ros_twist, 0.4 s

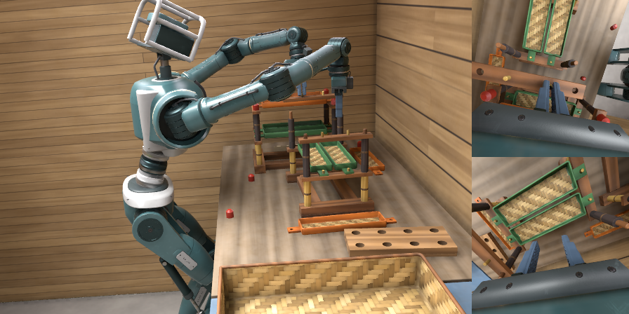R 568 -198 1086, 0 0 -100, 40 92 0, 44. L 514 14 1121, -5 -29 -96, -99 17 0, 6. Base. Camera -70 -1678 1478, 18 93 -31, 97 -21 -8

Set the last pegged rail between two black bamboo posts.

right_twist: {linear: {x: 0.000, y: 0.000, z: 0.000}, angular: {x: 0.00, y: 0.00, z: 0.00}}
right_gripper: {position: 0.044}
left_twist: {linear: {x: -0.026, y: -0.129, z: -0.021}, angular: {x: 0.01, y: 0.00, z: 0.02}}
left_gripper: {position: 0.000}
cmd_vel: {linear: {x: 0.000, y: 0.000}, angular: {z: 0.000}}
